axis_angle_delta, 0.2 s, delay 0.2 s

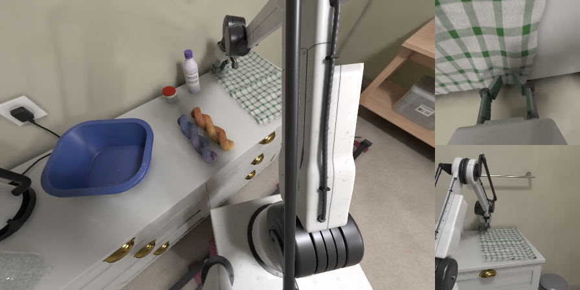R 829 11 836, 34 15 -93, -42 91 0, 26. Camera 46 186 1386, 51 -11 -86, -21 -98 0

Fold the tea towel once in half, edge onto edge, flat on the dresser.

position: 0.0 0.0 0.0; rotation: 0.08 0.88 0.47 0.1; gripper: 3.4
